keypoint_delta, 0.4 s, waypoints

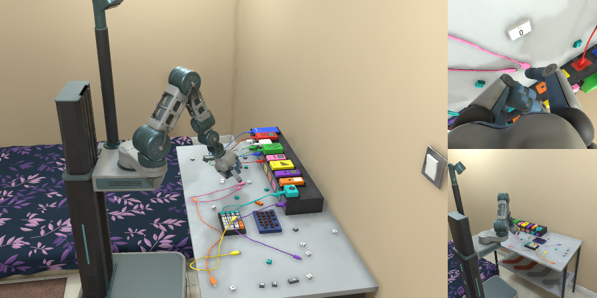R 78 1062 1768, 49 85 19, 79 -53 30, 0, tips 0 21 128, 20 0 158, 0 -19 95, -20 0 158. Base. Camera 1115, 1 46 89, 100 -2 0

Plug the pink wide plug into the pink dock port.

R499493508492499518489499523t500506494i500500500m500495503r499500500 B500500500
